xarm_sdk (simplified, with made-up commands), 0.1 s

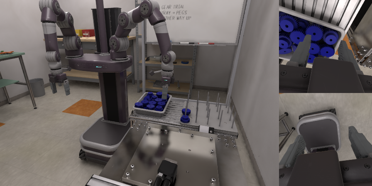R 333 -106 131, 0 0 -100, 0 -100 0, 94. L 175 525 125, 0 -5 -100, 99 13 0, 59. Base. Camera 1087 691 524, -87 -31 -39, -33 94 -2
right.set_servo_cartesian([332.9, -106.0, 130.6, 179.9, 0.1, 0.0])
right.set_gripper_position(850)
left.set_servo_cartesian([174.8, 525.3, 125.3, -179.9, 3.0, 97.5])
left.set_gripper_position(537)
base.move(0.0, 0.0, 0.0)

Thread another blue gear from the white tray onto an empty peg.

right.set_servo_cartesian([332.8, -106.0, 130.7, 180.0, 0.1, 0.0])
left.set_servo_cartesian([183.5, 469.0, 125.4, -180.1, 2.0, 104.9])
left.set_gripper_position(565)
base.move(0.1, 0.0, 0.0)
